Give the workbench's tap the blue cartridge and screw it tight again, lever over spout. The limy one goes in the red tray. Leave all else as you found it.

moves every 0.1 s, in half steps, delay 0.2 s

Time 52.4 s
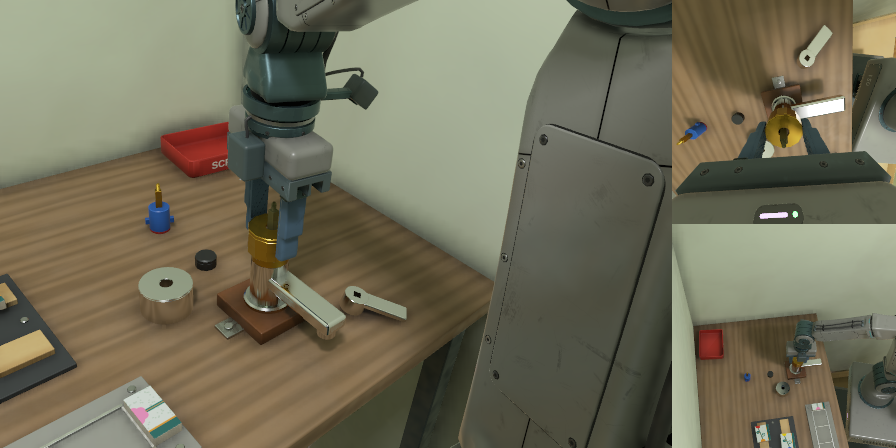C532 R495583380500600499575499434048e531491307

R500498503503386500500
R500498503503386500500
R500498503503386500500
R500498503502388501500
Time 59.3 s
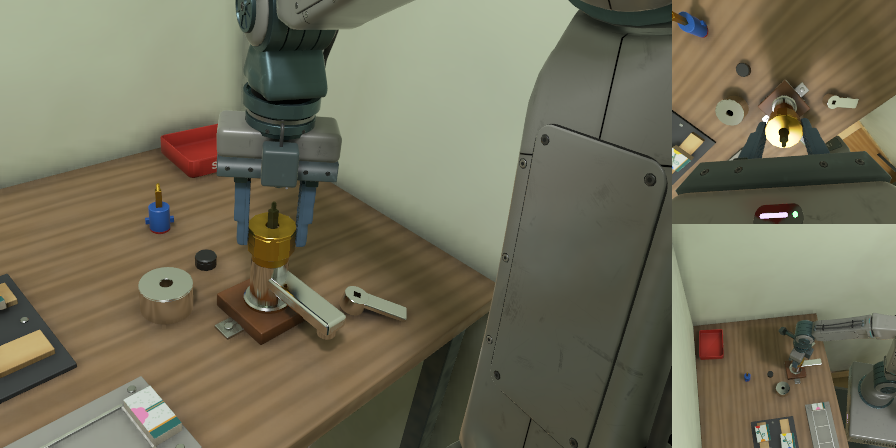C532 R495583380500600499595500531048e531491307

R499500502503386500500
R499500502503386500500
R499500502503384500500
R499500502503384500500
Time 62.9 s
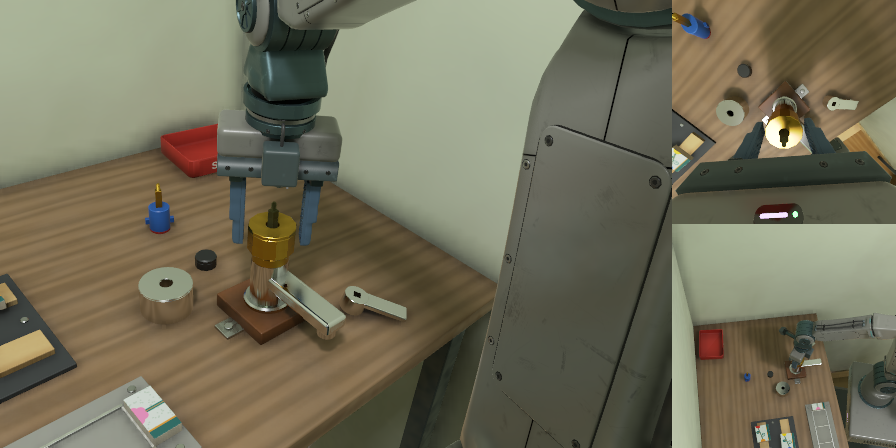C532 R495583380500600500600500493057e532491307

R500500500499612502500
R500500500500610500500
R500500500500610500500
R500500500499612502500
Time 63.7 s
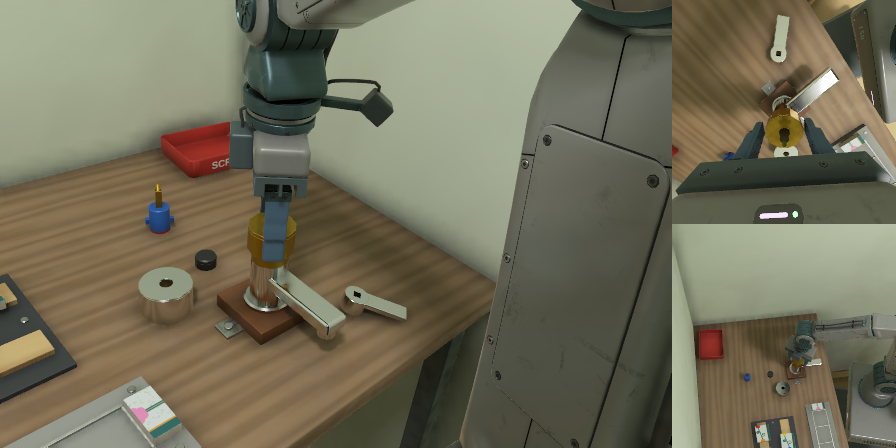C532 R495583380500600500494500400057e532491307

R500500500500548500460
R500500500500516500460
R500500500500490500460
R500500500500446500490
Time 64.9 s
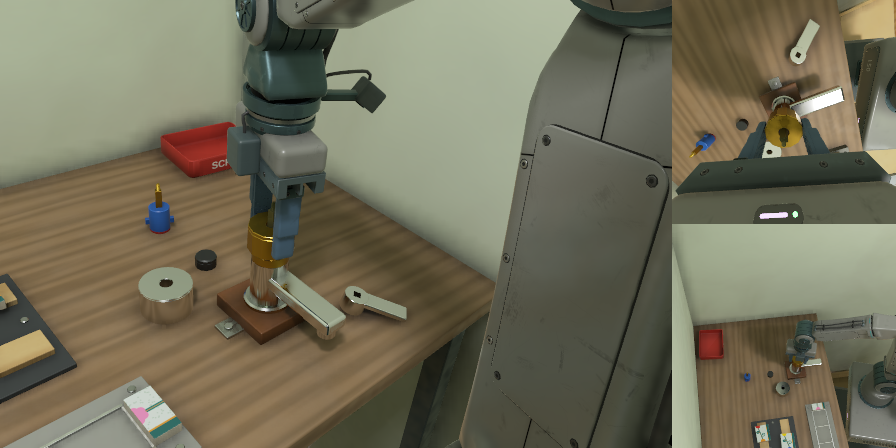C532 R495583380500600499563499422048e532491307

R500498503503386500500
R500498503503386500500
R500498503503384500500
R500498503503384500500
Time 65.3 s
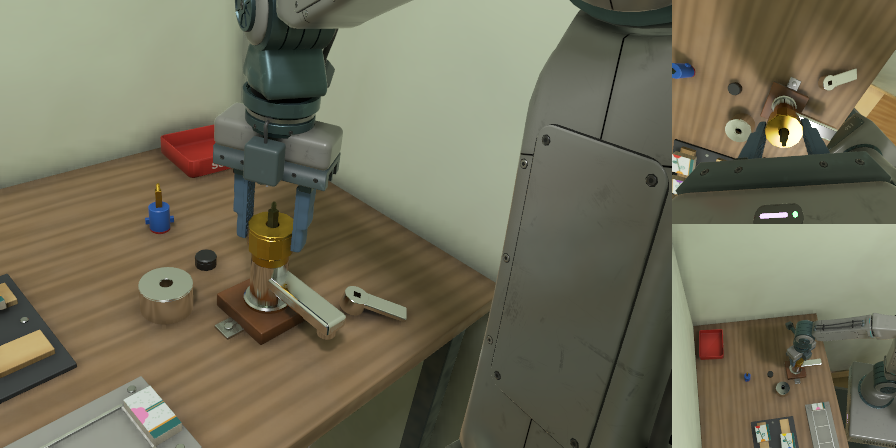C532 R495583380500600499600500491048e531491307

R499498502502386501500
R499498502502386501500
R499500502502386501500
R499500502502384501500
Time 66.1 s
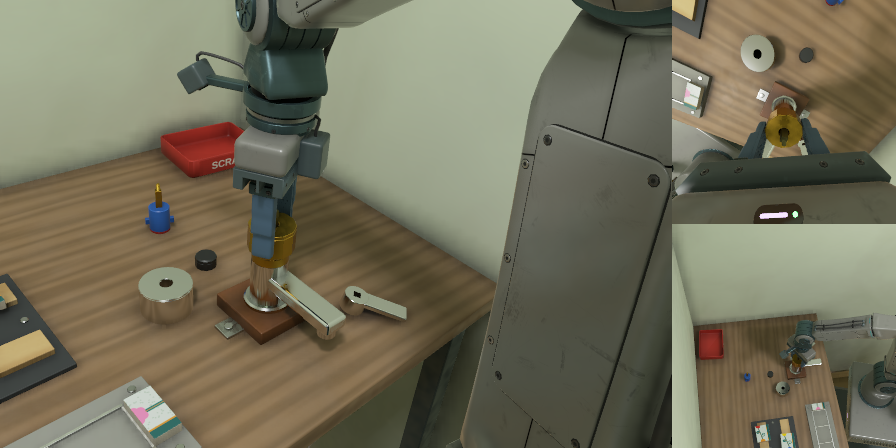C532 R495583380500600499505501600048e532491307

R499500502502386501500
R499500502502386501500
R497500500502384501500
R498500499502384501500
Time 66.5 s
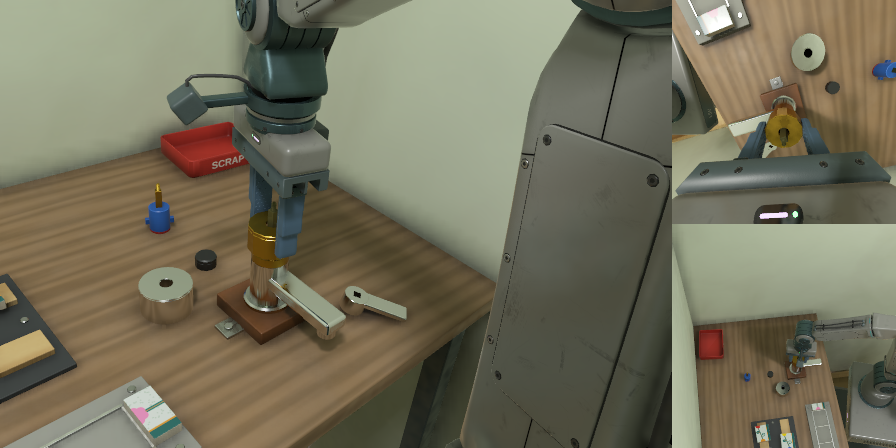C532 R495582380500600499432501573048e531491307

R500500500502392501500
R500500500502430501500
R500500500502472501500
hold
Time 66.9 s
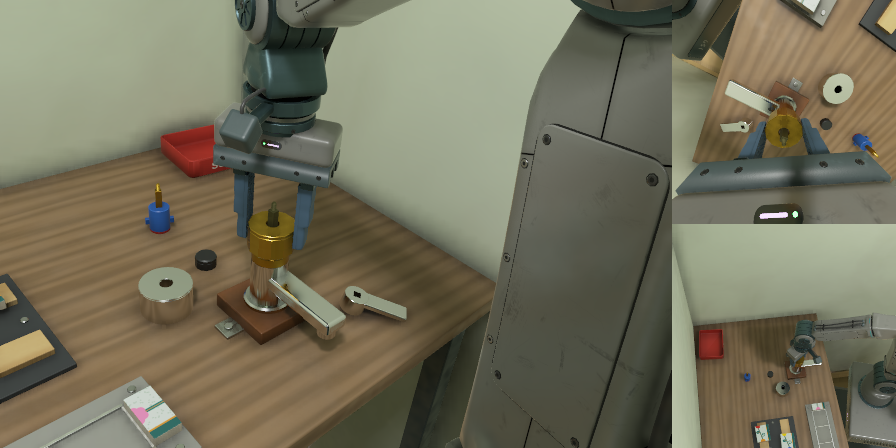C532 R495582380500600499400501506048e532491307

hold
R500500500502512501510
R500500500502528501509
R500500500502560501500
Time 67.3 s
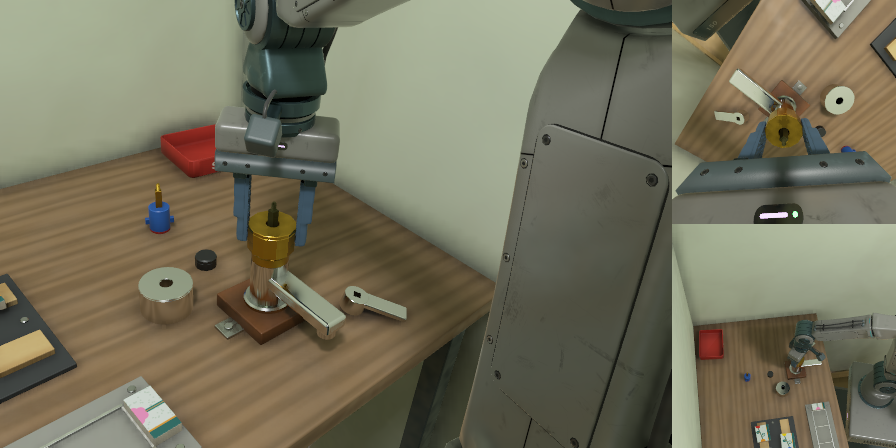C532 R495582380501600499400501501048e532491307

R500500500502590501500
R500500500499608502500
R500498500499612502500
R500500500499612502500
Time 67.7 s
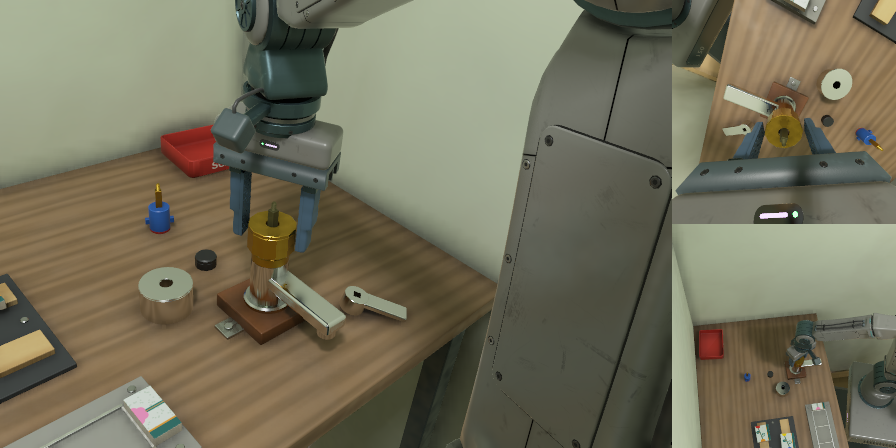C532 R495582380500600500412500547057e532491307

R500500500500610500500
R500500500500610500500
R500500500500610500500
R500500500499612502500
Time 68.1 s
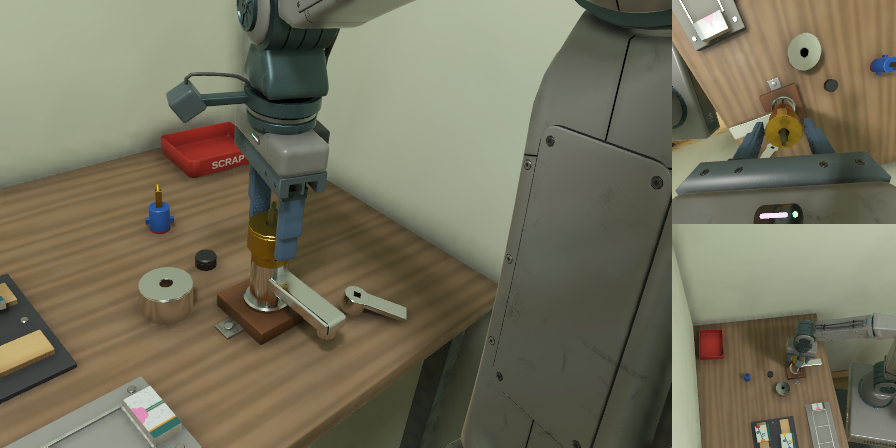C532 R495582380500600500470500595057e532491307

R500500500499612502500
R500500500499612502500
R500500500499610502500
R500500500499610502500
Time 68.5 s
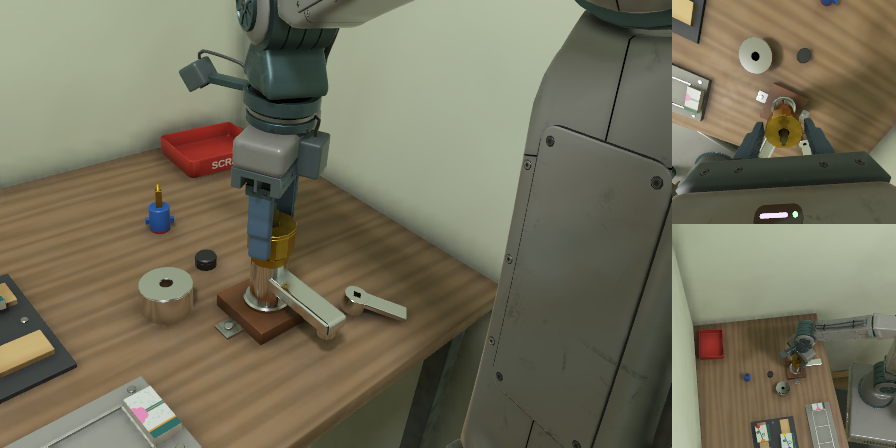C532 R495582380500600500546500589057e532491307

R500500500500610500500
R500500500500612500500
R500500500499612502500
R500500500499610502500
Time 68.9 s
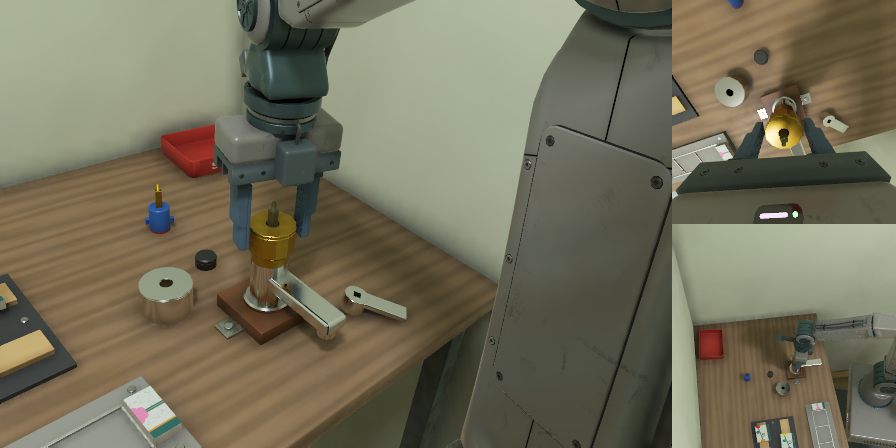C532 R495582380500600500595500531057e532491307

R500500500499610502500
R500500500499610502500
R500500500499612502500
R500500500500612500500
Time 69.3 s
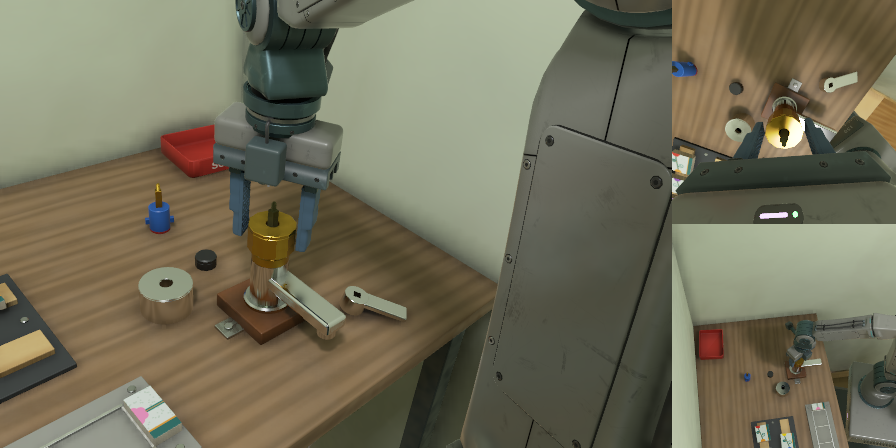C532 R495582380500600500590500456057e532491307

R500500500500612500500
R500498500499610502500
R500498500499610502500
R500500500499610502500
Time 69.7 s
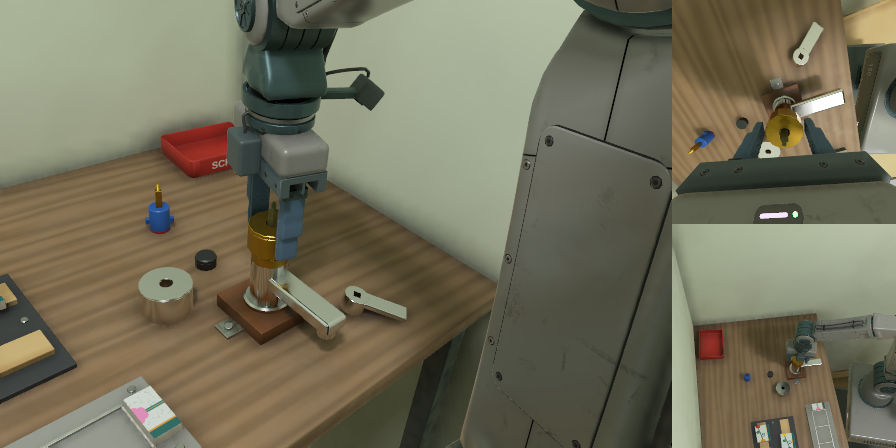C532 R495582380500600500532500405057e532491307

R500500500500606500500
R502500501500580500500
R500500500500548500460
R500500500500516500460
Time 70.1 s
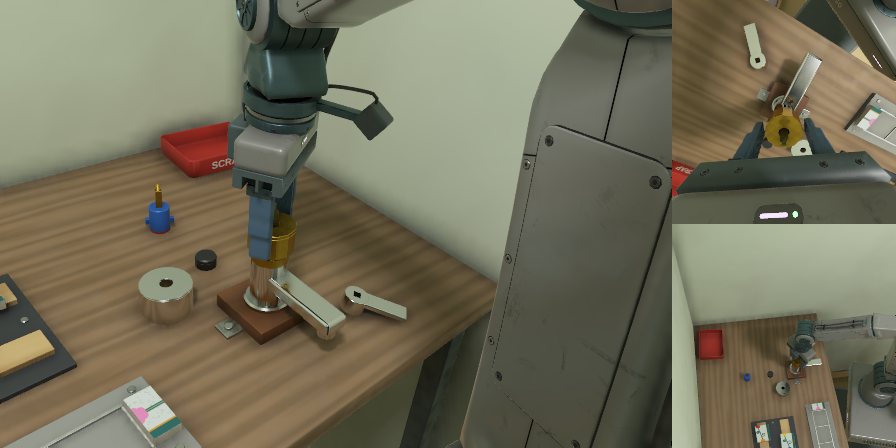C532 R495582380500600500459500409057e532491307

R500500500500490500460
R500500500500448500490
R500500500500410500490
R500500500501388498490
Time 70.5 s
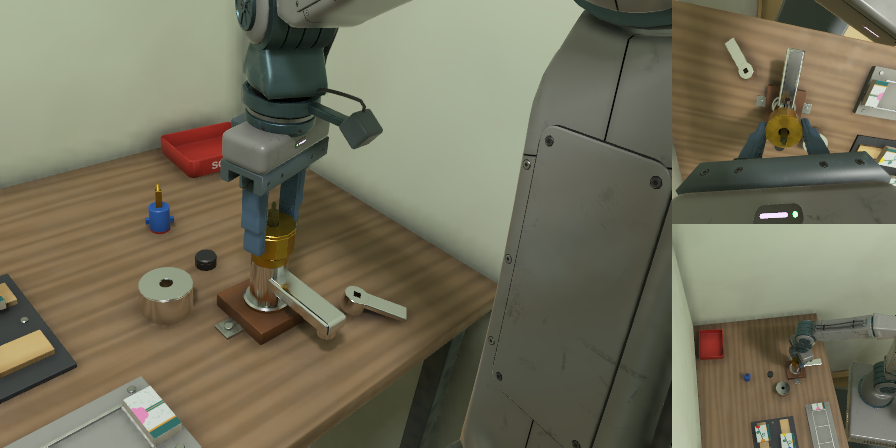C532 R495582380500600500454500411048e532491307

R500500500501386498500
R502500501501386498500
R502500501501386498500
R502500501503384500500
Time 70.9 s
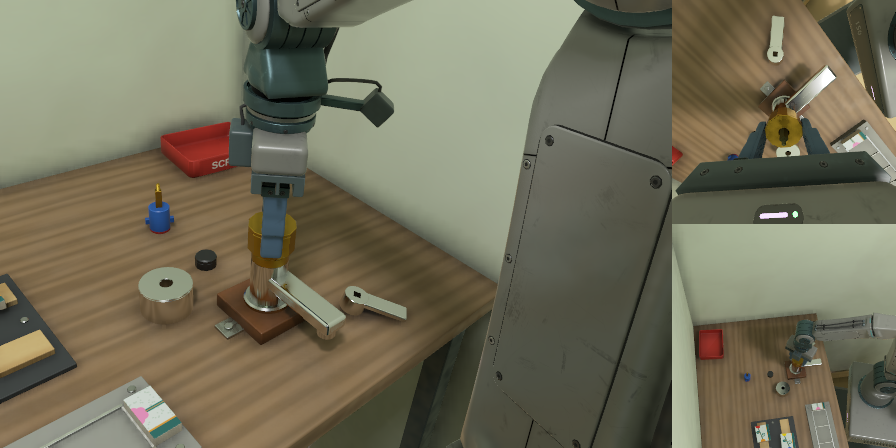C532 R495582380500600499527500404048e532491307

R500500503503384500500
R500500503503386500500
R500500503503386500500
R500500503503386500500
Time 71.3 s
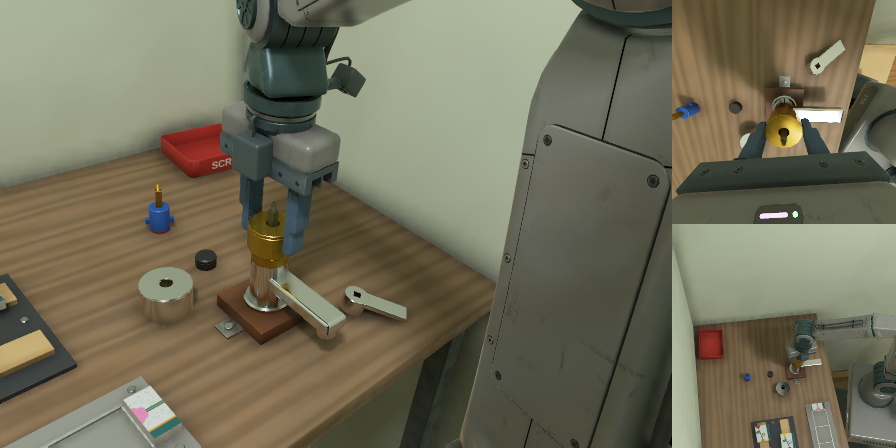C532 R495582380500600499588500453048e532491307

R499500502503386500500
R499500502504386501500
R499500502504384501500
R499500502503384500500
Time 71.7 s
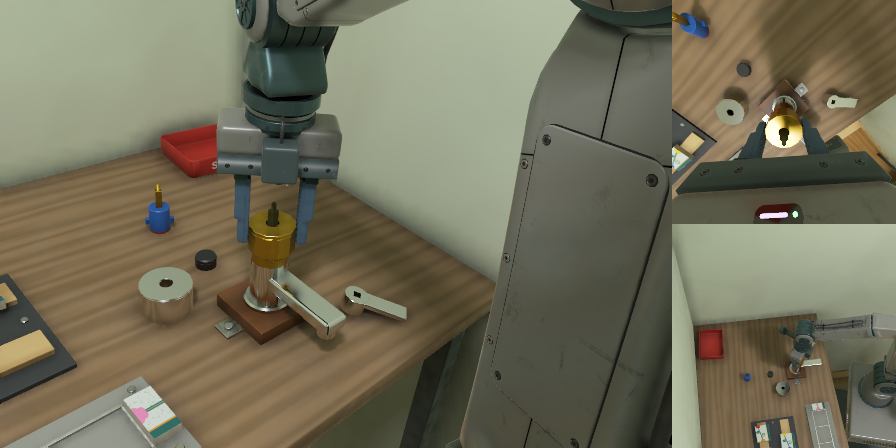C532 R495582380500600499595500530048e532491307

R499500502503386500500
R499500502503386500500
R499500502503386500500
R499500502503384500500
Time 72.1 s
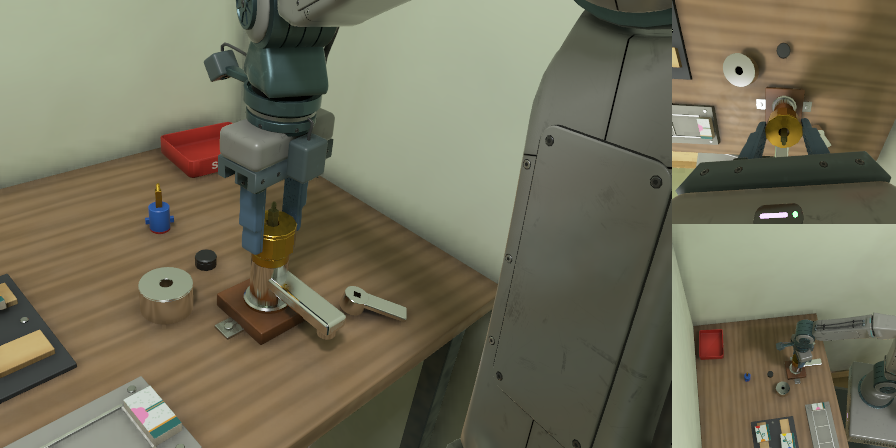C532 R495582380500600499544501590048e532491307

R499500502503384500500
R499500502503386500500
R499500502503386500500
R499500502503386500500
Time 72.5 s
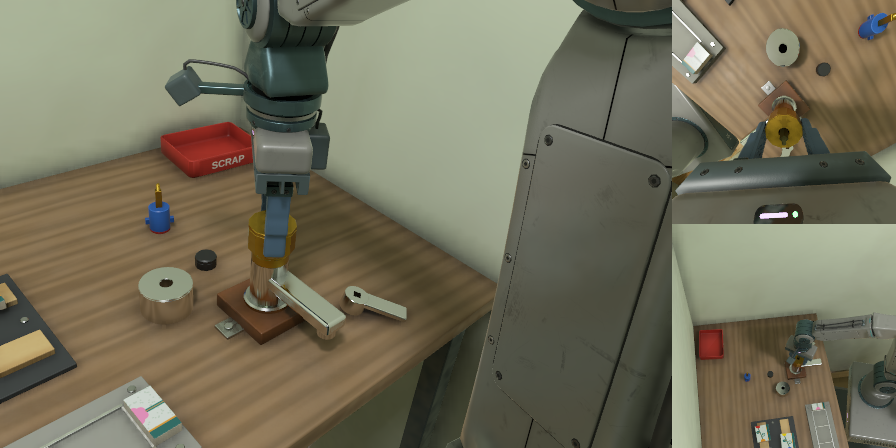C532 R495582380500600499466501594048e532491307

R499500502503386500500
R499500502502386501500
R500500500502392501500
R500500500502428501500
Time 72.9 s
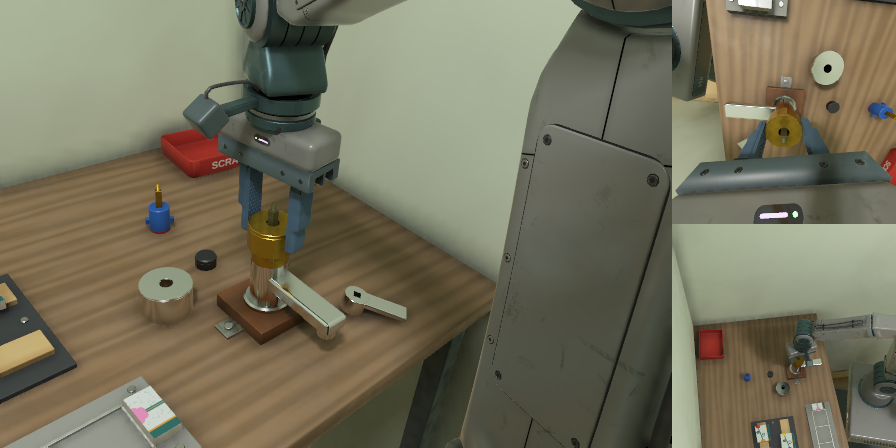C532 R495582380501600499409501541048e531491307

hold
hold
hold
R500500500502512501510
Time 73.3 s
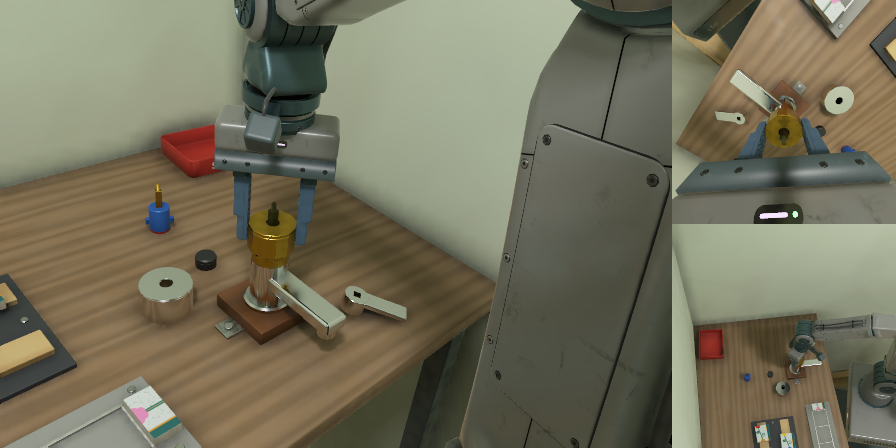C532 R495582380501600499400501500048e532491307

R500500500502530501509
R500500500502564501500
R500500500502596501500
R500500500500612503500
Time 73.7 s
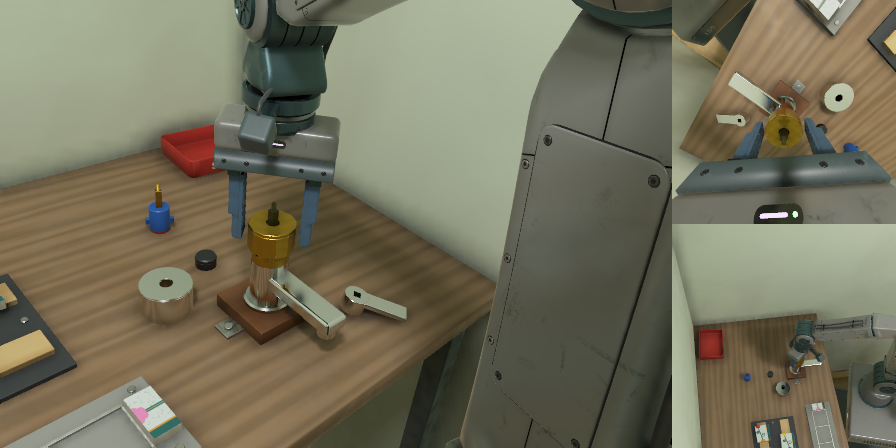C532 R495582380500600500401500514057e532491307

R500500500499616502500
R500500500499618502500
R499500502500618500500
R500500500500618500500
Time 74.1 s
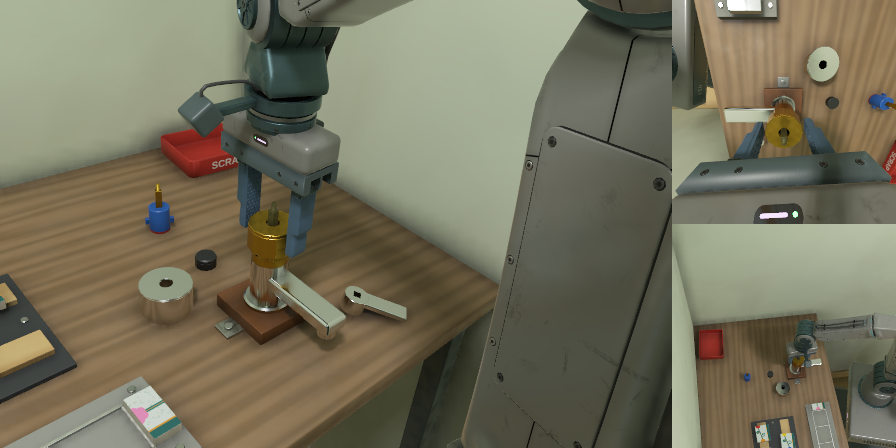C532 R495582380500600500440500580057e532491307

R500500500499618502500
R500500500499618502500
R500500500499618502500
R500500500499618502500
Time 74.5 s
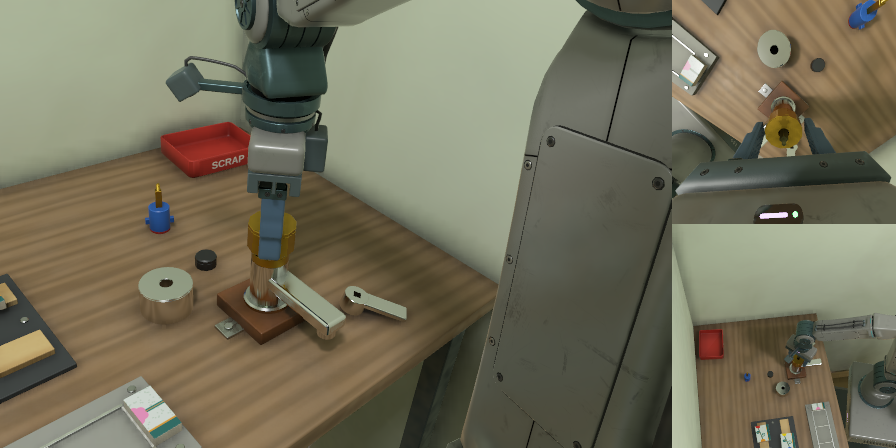C532 R495582380500600500518500598057e532491307

R500500500499618502500
R500500500499616502500
R500500500500616500500
R500500500500618500500
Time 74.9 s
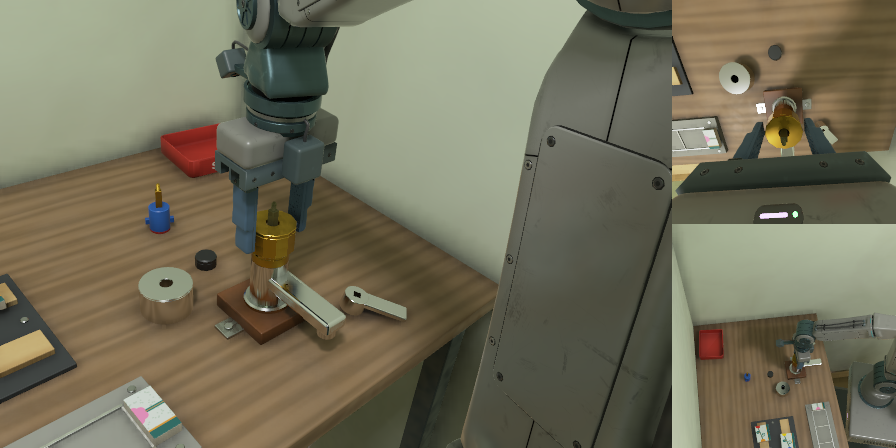C532 R495582380500600500584500554057e532491307

R500500500499618502500
R500500500499618502500
R500500500499618502500
R500500500499618502500
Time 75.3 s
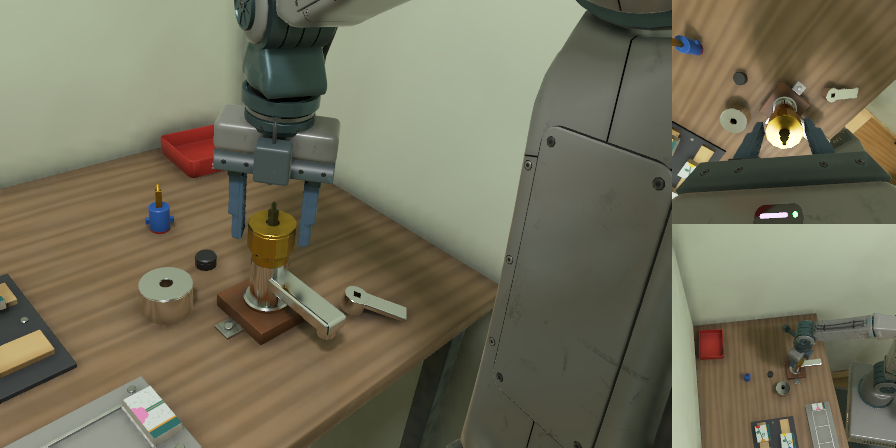C532 R495582380500600500597500475057e532491307

R500500500499618502500
R500500500499618502500
R500500500500612500500
R500500500500582500500
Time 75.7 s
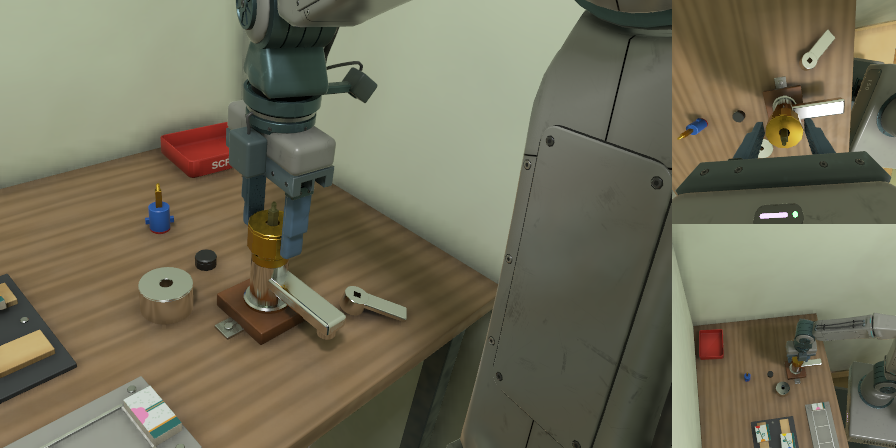C532 R495582380500600500547500412057e532491307

R500500500500548500460
R500500500500516500460
R500498500500490500460
R500498500500448500490
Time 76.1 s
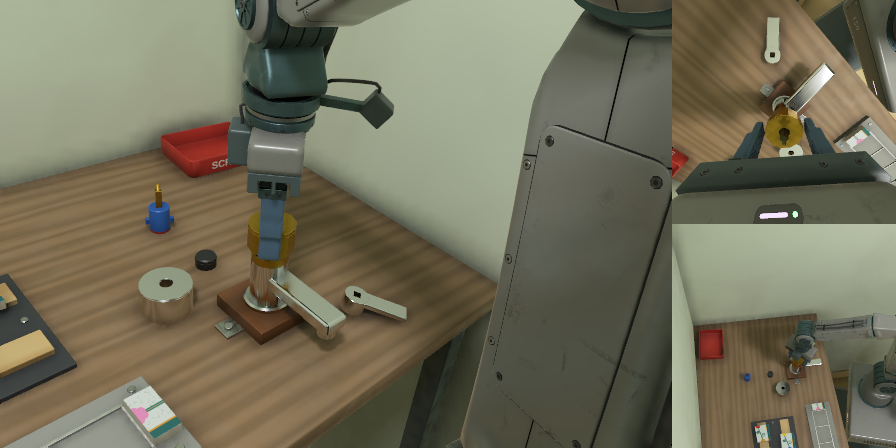C532 R495582380500600500498500400048e532491307

R500498500500410500490
R502498501500390500490
R502498501501386498500
R502498501501384498500
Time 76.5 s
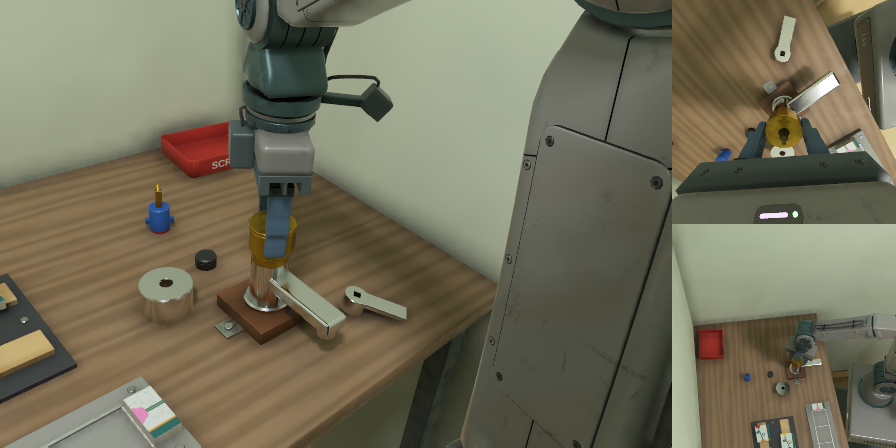C532 R495582380500600500539500408048e532491307

R500498503501384498500
R500498503503384500500
R500498503503386500500
R499498502503386500500
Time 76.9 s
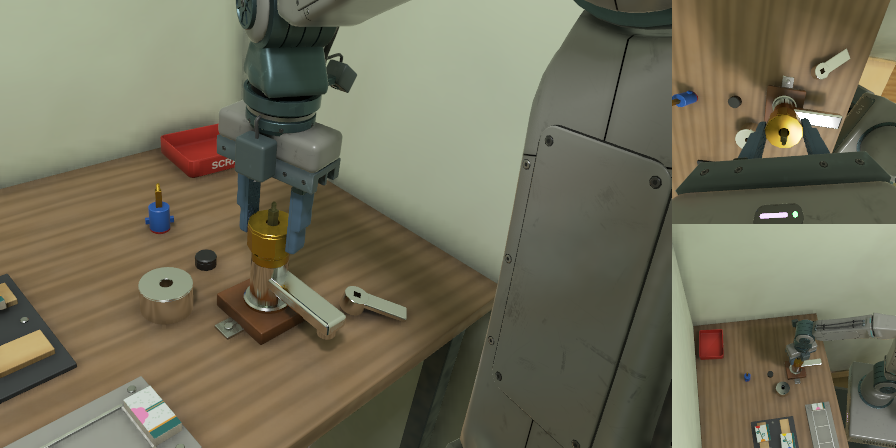C532 R495582380500600499594500465048e532491307

R499498502503386500500
R499498502503384500500
R499498502503384500500
R499498502503384500500
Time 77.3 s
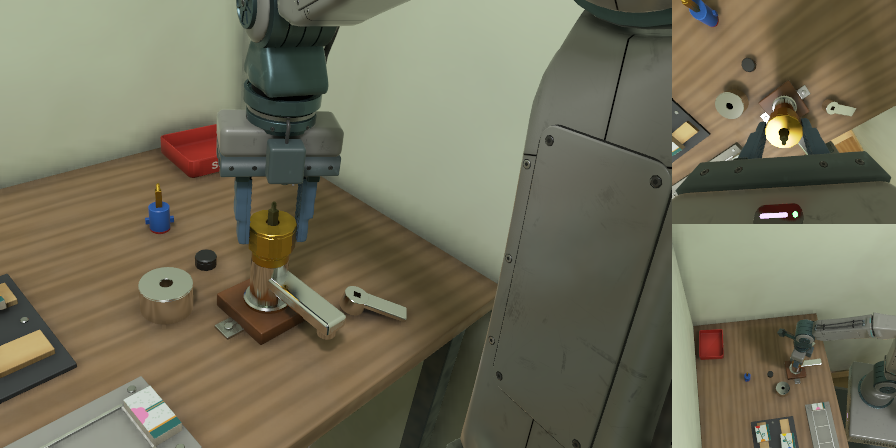C532 R495582380500600499591500543048e532491307

R499496502503386500500
R499496502503386500500
R499496502503384500500
R499494502503384500500
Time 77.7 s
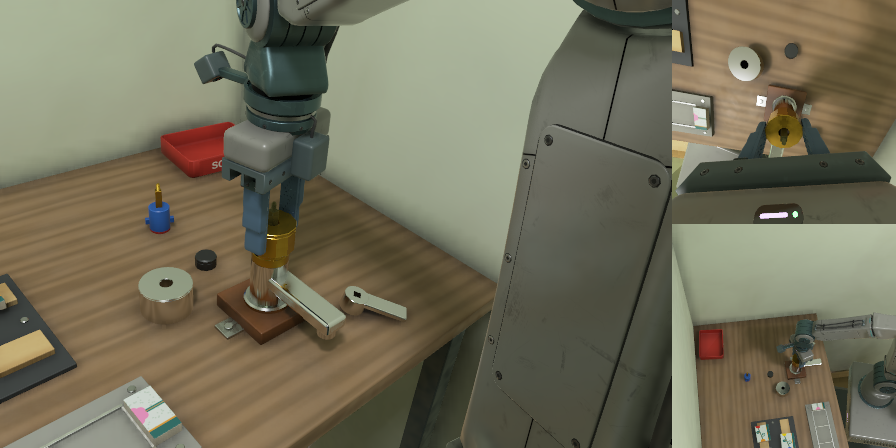C532 R495582380500600499532501595048e532491307

R499494502504384501500
R499494502503386503500
R499494502502386501500
R499494502502386501500
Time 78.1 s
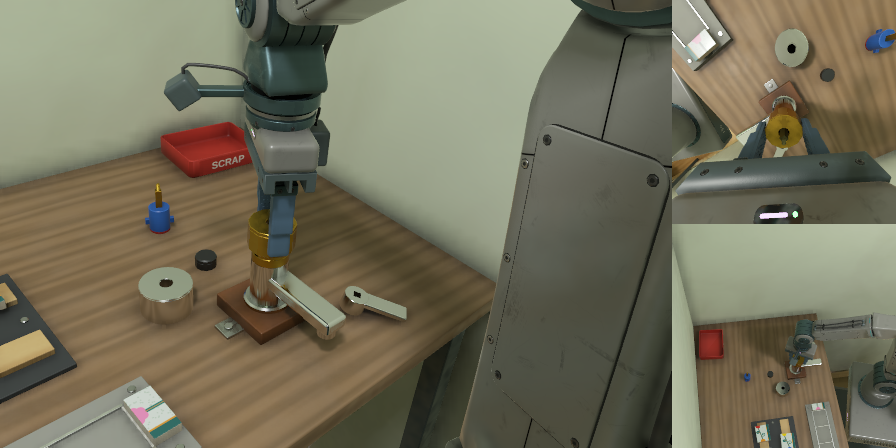C532 R495582380501600499453501588048e532491307

R499494502502384501500
R500494500502384501500
R500496500502392501500
R500500500500430500500
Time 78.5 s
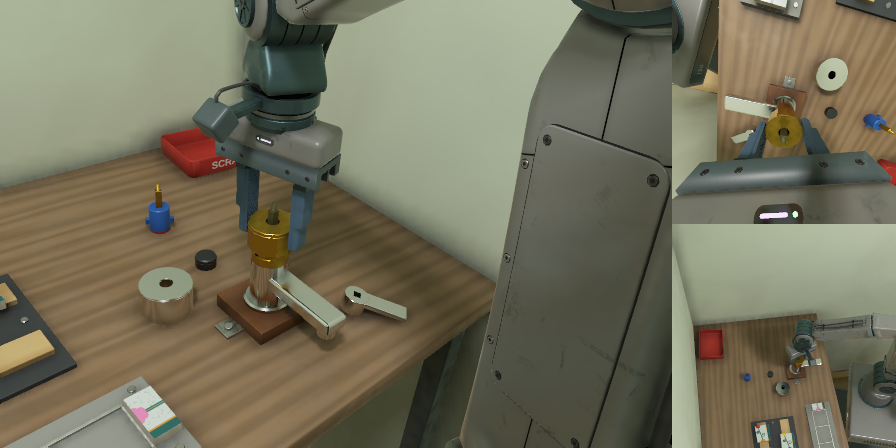C532 R495581380500600500404500528048e532491307

R500500500500472500500
hold
hold
R501486498
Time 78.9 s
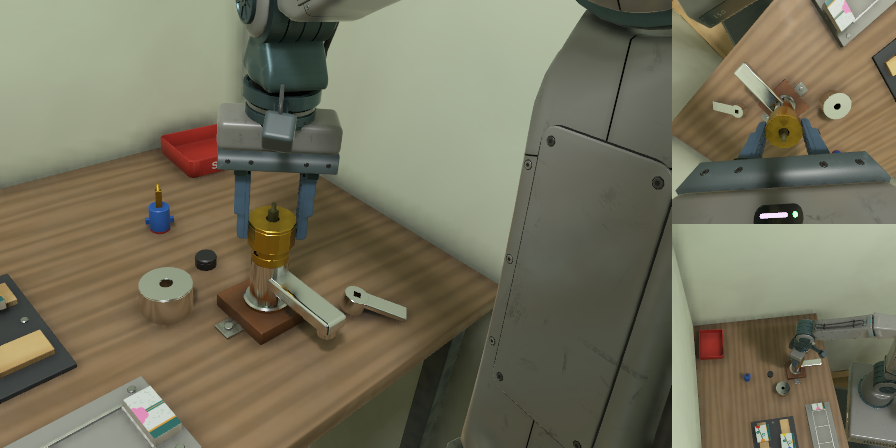C532 R495581380500600500401500487048e532491307

R501472498
R500456500
R500450500
R500446500
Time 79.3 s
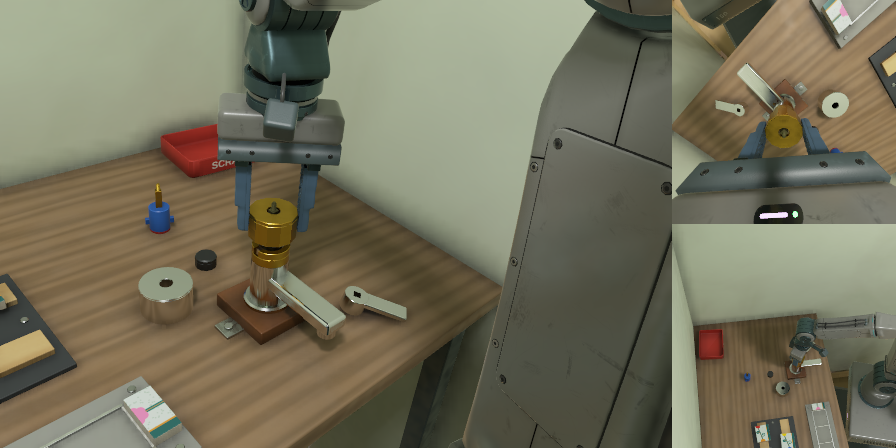C532 R495576380500600500401500487048e533491305

R500450503
R501462524500508500500
R503478551500516500500
R502510577500526500500
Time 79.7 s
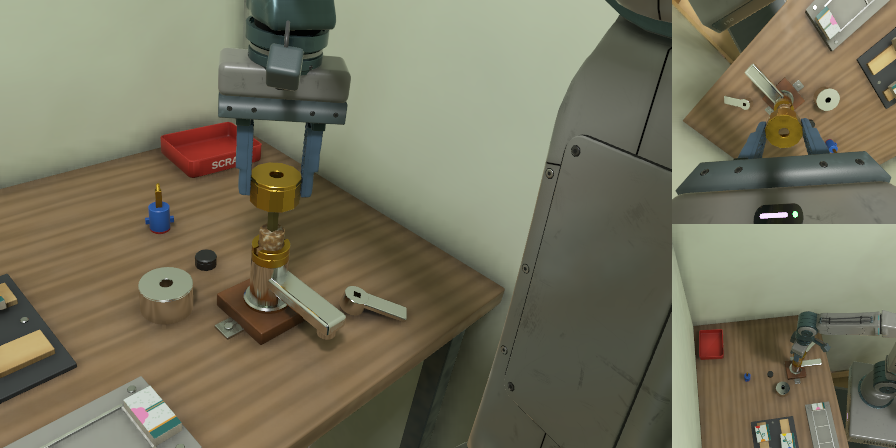C532 R495566382500600500401500489048e533491304

R502542589500534500500
R502574584500536500500e457518579
R503592569500538500500
R501602547502538501500
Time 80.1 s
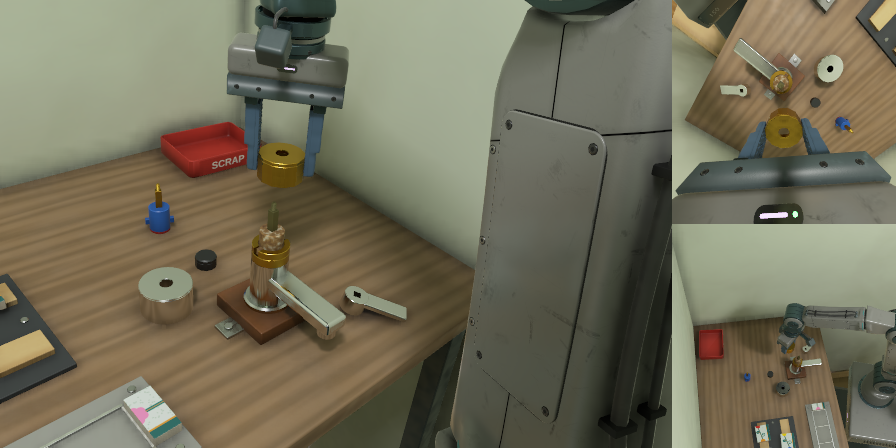C532 R496573398500600499401500510048e527493318

R502606532502536501500
R501596518503530500500
R500582510501522498500
R499562502500512500500
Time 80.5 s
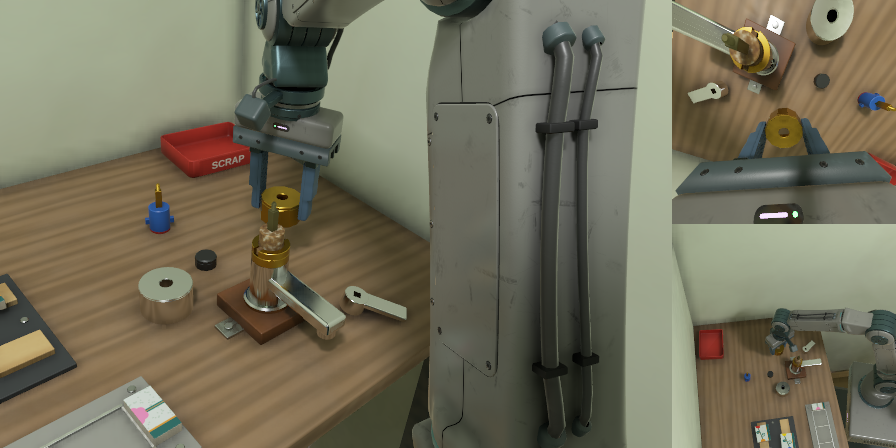C532 R496594406500600500406500534048e521497330

R500544500
R501526498
R500514500
R500506500
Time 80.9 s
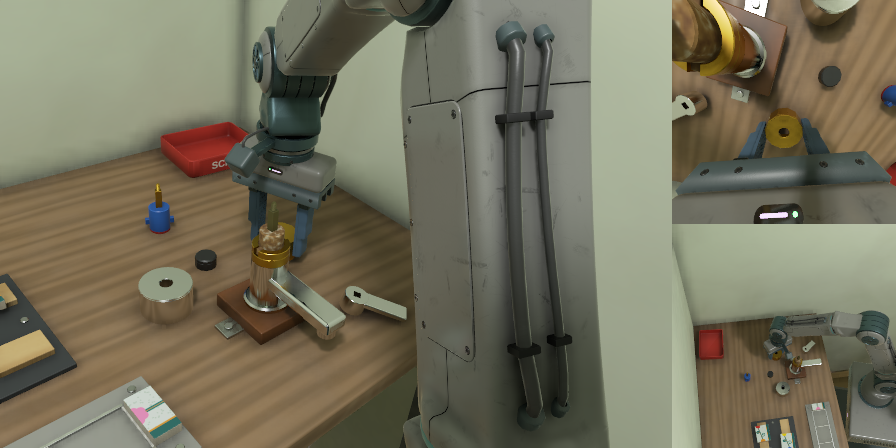C532 R496604406500600500408500539048e518499334

hold
hold
R500502500500500500519
hold
hold
